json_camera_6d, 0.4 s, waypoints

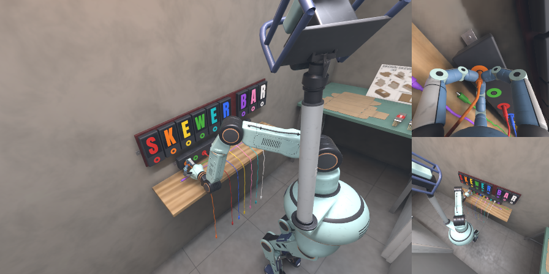R -114 166 1194, -59 -35 73, 62 -78 12, 7, tips 0 -13 131, 9 5 132, -9 6 131. Base. Camera 1661, -10 -82 -56
{"arm": {"position": [-0.114, 0.166, 1.194], "rotation": [-0.521, -0.519, -0.678, 0.617, -0.778, 0.121], "gripper": 0.007, "thumb": [0.000, -0.013, 0.131], "index": [0.009, 0.005, 0.132], "middle": [-0.009, 0.006, 0.131]}, "base": [0.000, 0.000, 0.000]}

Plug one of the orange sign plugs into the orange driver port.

{"arm": {"position": [-0.114, 0.166, 1.193], "rotation": [-0.518, -0.521, -0.678, 0.620, -0.775, 0.123], "gripper": 0.019, "thumb": [0.000, 0.009, 0.111], "index": [-0.019, -0.011, 0.097], "middle": [0.020, -0.011, 0.097]}, "base": [0.000, 0.000, -0.001]}
